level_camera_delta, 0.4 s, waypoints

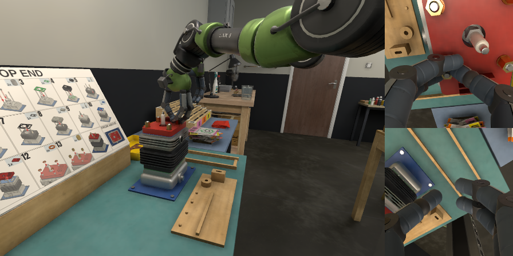R 5 106 788, 0 100 0, 74 0 68, 15, tips 0 -16 145, 12 15 147, -12 15 146. L -44 146 607, 1 100 0, -86 0 52, 0, tips 0 9 143, 12 6 140, -12 -12 146. Base. Camera 354, 1 27 96, 100 -4 0

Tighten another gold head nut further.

R500500500500500500501t500501500i500500500m500500500 L502495500500490500502t500503500i500497500m500496500 B500500500
